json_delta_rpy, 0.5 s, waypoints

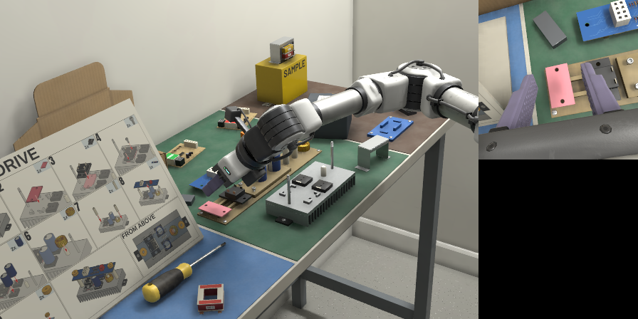R 700 364 75, 65 27 -71, 39 -92 0, 50. Base. Camera -306 831 697, 79 -41 -46, -49 -87 -7

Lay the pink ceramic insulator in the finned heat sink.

{"arm": {"position": {"x": 0.5, "y": 2.0, "z": -6.1}, "grip": 0.43}}
